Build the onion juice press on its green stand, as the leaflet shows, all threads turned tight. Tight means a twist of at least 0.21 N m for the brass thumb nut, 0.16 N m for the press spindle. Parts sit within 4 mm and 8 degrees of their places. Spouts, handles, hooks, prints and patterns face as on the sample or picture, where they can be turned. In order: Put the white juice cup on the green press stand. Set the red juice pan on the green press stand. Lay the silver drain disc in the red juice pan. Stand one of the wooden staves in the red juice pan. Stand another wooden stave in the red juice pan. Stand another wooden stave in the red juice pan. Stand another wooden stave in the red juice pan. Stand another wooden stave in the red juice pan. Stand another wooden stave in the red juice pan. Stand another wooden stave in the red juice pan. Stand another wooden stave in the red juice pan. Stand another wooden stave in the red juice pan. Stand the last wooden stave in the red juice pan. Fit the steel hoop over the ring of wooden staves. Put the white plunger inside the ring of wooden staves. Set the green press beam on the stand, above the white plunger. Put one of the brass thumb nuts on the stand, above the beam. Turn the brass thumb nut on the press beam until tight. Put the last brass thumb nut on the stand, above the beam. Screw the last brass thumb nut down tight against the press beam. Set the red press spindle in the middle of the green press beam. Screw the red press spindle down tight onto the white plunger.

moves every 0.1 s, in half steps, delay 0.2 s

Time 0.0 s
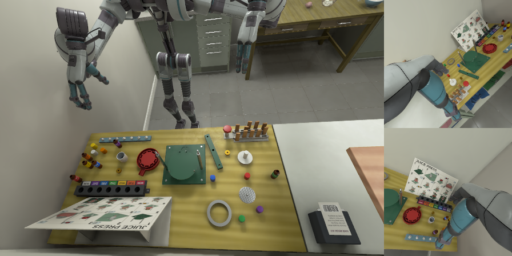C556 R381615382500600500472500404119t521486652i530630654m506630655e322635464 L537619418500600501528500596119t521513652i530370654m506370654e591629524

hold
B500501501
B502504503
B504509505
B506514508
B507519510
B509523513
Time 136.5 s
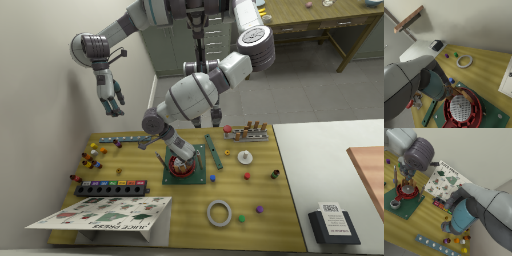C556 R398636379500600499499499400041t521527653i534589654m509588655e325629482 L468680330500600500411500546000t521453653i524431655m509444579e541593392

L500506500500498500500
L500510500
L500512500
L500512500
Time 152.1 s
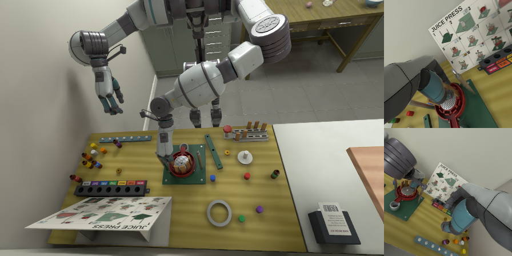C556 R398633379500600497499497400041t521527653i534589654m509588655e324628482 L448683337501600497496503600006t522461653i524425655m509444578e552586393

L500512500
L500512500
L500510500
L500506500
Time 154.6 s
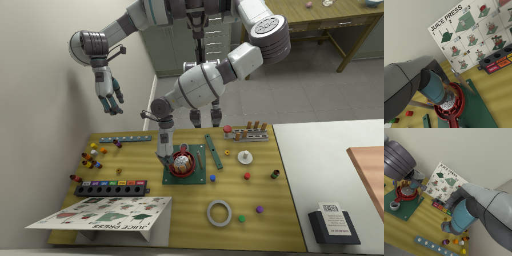C556 R398633379500600497499497400041t521527653i534589654m509588655e324628482 L449680338501600497496503600011t522464653i523420655m509446592e553585393

L595498564502498501500t500499500i500501500e592480520
L604508571t500499500i500499500e599488524
L605514574502498499500t500499500e600494528
L605514574502498499500e599496532
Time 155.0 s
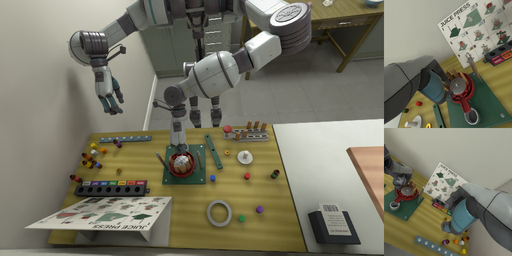C556 R398633379500600497499497400041t521527653i534589654m509588655e324628482 L467679350501600497495503600008t522462653i524423655m509445593e572580397

L606512570502498499500e601496539
L609514567e603500546
L613512561502498499500e605500553
L616510558502496501500e607498562
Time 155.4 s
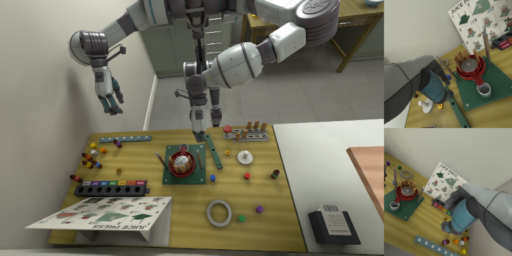C556 R398633379500600497499497400041t521527653i534589654m509588655e324628482 L490681365501600497494503600008t522462653i524422655m509445593e594580406

L618510552e608500570
L618506546502498499500e609500581
L619506540e608502591
L623504535502498499500e607504603
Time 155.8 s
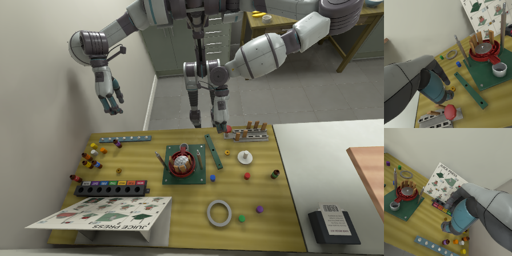C556 R398633379500600497499497400041t521527653i534589654m509588655e324628482 L515683377500600498493502600008t522462653i524422655m509445593e617580421

L624504531e604508613
L625502528502498501500e600510626
L624502525502498501500e590514632
L621502522e581528640
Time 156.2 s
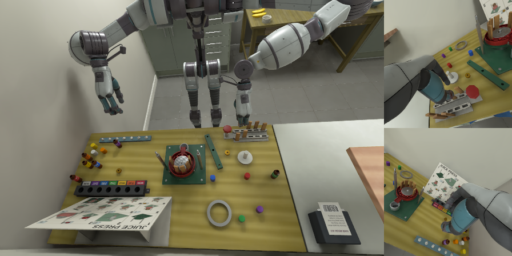C556 R398633379500600497499497400041t521527653i534589654m509588655e324628482 L545684384500600499491501600008t522462653i524422655m509445593e640582446

L614506522502498501500e571552645
L601512518e552560631
L579532516501498498500e531552591
L552540507
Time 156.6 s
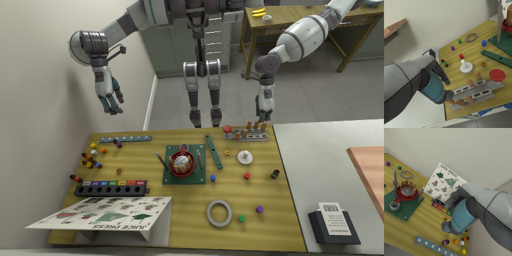C556 R398633380500600497499497400041t521527653i534589654m509588655e324628482 L565685389499600500490500600008t522462653i524422655m509445593e655591475

L525542501
L505530497
hold
hold
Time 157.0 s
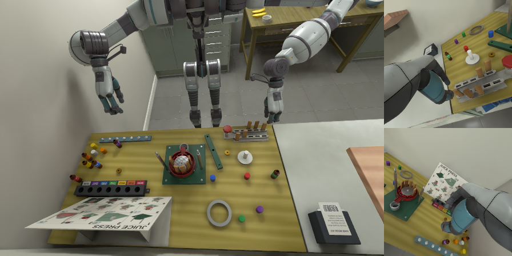C556 R398633379500600497499497400041t521527653i534589654m509588655e324628482 L572693389500600500490500599008t522462653i524422655m509445593e657596481

hold
hold
hold
hold
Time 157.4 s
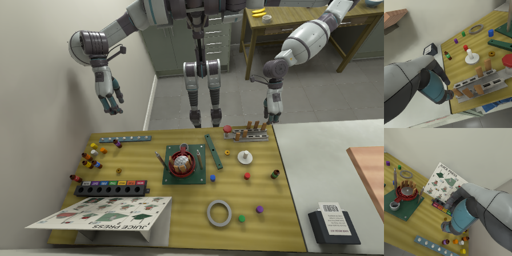C556 R398633380500600497499497400041t521527653i534589654m509588655e324628482 L572693390500600500490500599008t522462653i524422655m509445593e657596481

L500498500
L499498502
L499498502
hold
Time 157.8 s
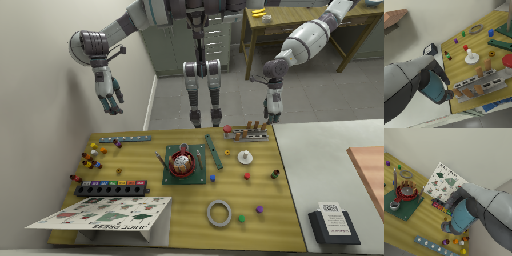C556 R398633379500600497499497400041t521527653i534589654m509588655e324628482 L572693390500600500490500599008t522462653i524422655m509445593e657596481

hold
L496512499
L492526500
L494536500
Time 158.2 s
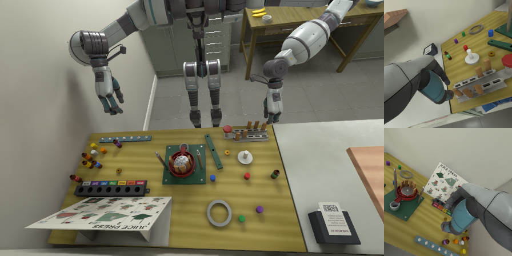C556 R398633380500600497499497400041t521527653i534589654m509588655e324628482 L572694390500600500490500599008t522462653i524422655m509445593e656596481

L498536499
L500530500
L500522500
L499512502
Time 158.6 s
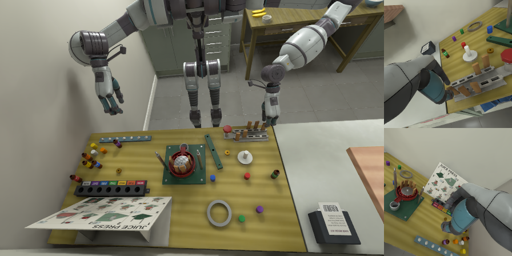C556 R398633379500600497499497400041t521527653i534589654m509588655e324628482 L571701390500600500490500599008t522462653i524422655m509445593e655598477

L500504500
L500500500
Lt500499500i500501500
Lt500495500i500504500
Li500504500
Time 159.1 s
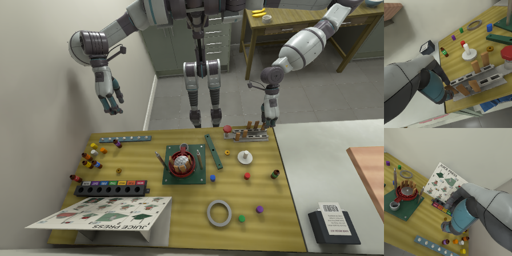C556 R398633379500600497499497400041t521527653i534589654m509588655e324628482 L571702390500600500490500599008t522462653i524422655m509445593e655598476

Lt499495500i500504500
Lt500496500i501504500
Lt500496500i501505500
Lt500496500i500505500
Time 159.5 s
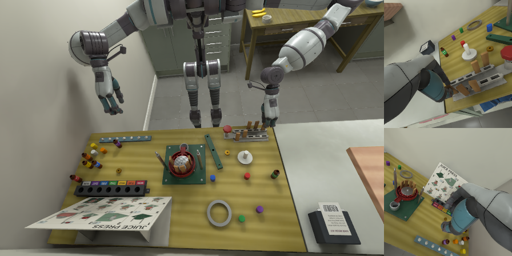C556 R398633379500600497499497400041t521527653i534589654m509588655e324628482 L571702390500600500490500599000t521455653i524428655m509445593e655598476

Lt500500499i500501500
Lt501495498i501505498m500500499
Lt501489496i502510496m500501496
Lt501486496i502513495
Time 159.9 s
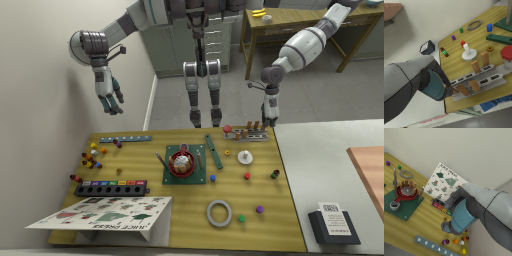C556 R398633379500600497499497400041t521527653i534589654m509588655e324628482 L571702390500600500490500599000t522454653i525430655m509445592e655598476

Lm500500496
Lm500500496
Lm500500496
Lm500500496
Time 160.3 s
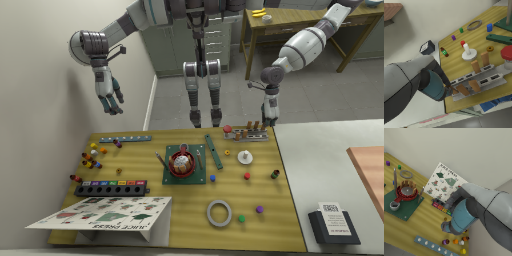C556 R398633379500600497499497400041t521527653i534589654m509588655e324628482 L571702390500600500490500599000t521453653i524431654m509446587e655598476

hold
Lt502488496m500500496
hold
Lm500500497
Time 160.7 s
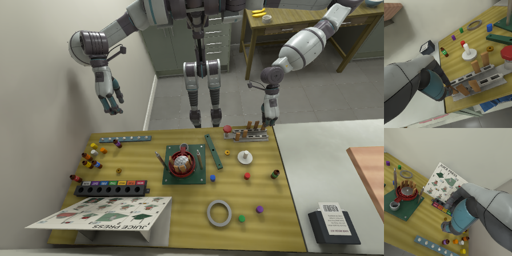C556 R398633379500600497499497400041t521527653i534589654m509588655e324628482 L571702390500600500490500599000t521453653i524431654m509446583e655598476

Lm500499498
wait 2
L502490501
L502478501
L500470500
